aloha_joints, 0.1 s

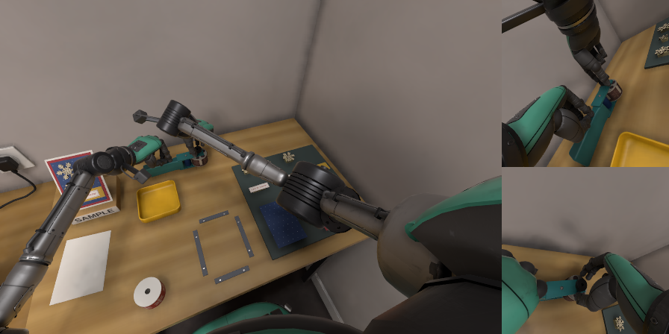R joints 51 3 -45 64 -2 -85 70, 622 -67 68, 1 1 -100, 84 -54 0, 33, tips 15 23 125, 24 70 125, 6 71 125, -10 40 66, -21 39 59. L joints 37 16 -33 72 56 -40 -32, 620 37 52, 27 -25 -93, -67 65 -37, 0, tips 16 -43 117, 25 -52 126, 4 -41 120, -10 -42 60, -22 -40 55. Torso joints 286. Base. Camera 104 -30 558, 59 -26 -76, -37 -93 3
[0.648, 0.285, -0.578, 1.263, 0.978, -0.693, -0.553, 0.00, 0.016, -0.043, 0.117, 0.025, -0.052, 0.126, 0.004, -0.041, 0.120, -0.010, -0.042, 0.060, -0.022, -0.040, 0.055, 0.888, 0.046, -0.778, 1.117, -0.041, -1.477, 1.219, 0.35, 0.015, 0.023, 0.125, 0.024, 0.070, 0.125, 0.006, 0.071, 0.125, -0.010, 0.040, 0.066, -0.021, 0.039, 0.059, 0.286, 0.000, 0.000, 0.000]

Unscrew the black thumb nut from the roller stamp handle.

[0.651, 0.268, -0.590, 1.196, 0.996, -0.680, -0.596, 0.00, 0.012, -0.039, 0.119, 0.024, -0.048, 0.125, 0.001, -0.052, 0.128, -0.010, -0.042, 0.060, -0.021, -0.040, 0.054, 0.896, 0.037, -0.777, 1.084, -0.040, -1.459, 1.218, 0.25, 0.015, 0.028, 0.125, 0.024, 0.065, 0.125, 0.006, 0.068, 0.125, -0.010, 0.040, 0.065, -0.021, 0.039, 0.059, 0.285, 0.000, 0.000, 0.000]
